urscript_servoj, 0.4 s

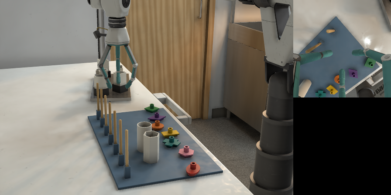R joints 93 51 -98 92 -89 85 28, 536 -227 1005, 0 -1 -100, -97 -24 1, 54, tips 0 -33 199, 29 17 199, -29 17 199. Torso joints 437. Base. Camera 903 1022 1425, -33 -88 -34, -94 35 0
servoj([1.6209, 0.8821, -1.7022, 1.6109, -1.5576, 1.4811, 0.4804])
rq_move(176)
set_thumb([0.000, -0.033, 0.199])
set_index([0.029, 0.017, 0.199])
set_middle([-0.029, 0.017, 0.199])
set_torso([0.437])
set_base([0.000, 0.000, 0.0000])

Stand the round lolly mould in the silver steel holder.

servoj([1.6018, 0.6246, -1.6801, 1.5770, -1.5584, 1.4863, 0.6872])
rq_move(175)
set_torso([0.438])
set_base([0.000, 0.000, -0.0002])
